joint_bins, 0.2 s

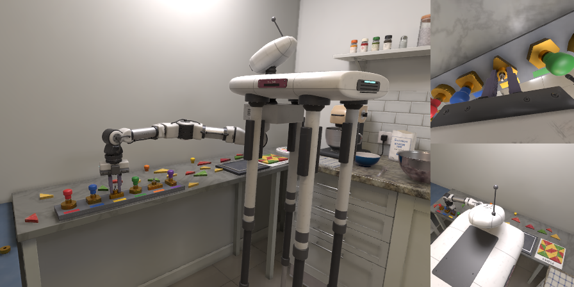R joints -47 96 -95 54 -82 89 -69, 429 646 913, 0 0 -100, -19 -98 0, 20. Torso joints 623. Base. Camera -644 982 1320, 76 -62 -19, -63 -78 2

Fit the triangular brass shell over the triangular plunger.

128 128 128 128 128 128 128 82 128 128 128 128
